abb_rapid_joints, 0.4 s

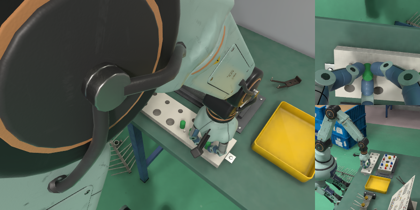R joints 4 9 120 2 40 -72, 375 -26 36, 0 0 -100, 40 92 0, 11, tips 0 -13 148, 12 7 148, -13 7 147. Torso joints 149. Base. Camera 95 -108 591, 42 39 -82, 65 -76 -2
MoveAbsJ [4.0,8.5,120.4,1.6,39.7,-71.5], vmax, fine, tool0;
g_MoveTo 11.4;
Set_thumb [0.0,-12.9,147.6];
Set_index [11.9,6.5,147.9];
Set_middle [-12.7,7.3,147.2];
Set_torso [149.4];
Set_base [0.0,0.0,0.0];

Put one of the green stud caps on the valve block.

MoveAbsJ [3.9,6.9,117.3,1.5,44.5,-70.7], vmax, fine, tool0;
g_MoveTo 0.0;
Set_thumb [0.0,-2.9,142.6];
Set_index [1.9,0.5,140.9];
Set_middle [-3.7,2.3,141.2];
Set_base [0.1,0.0,0.0];
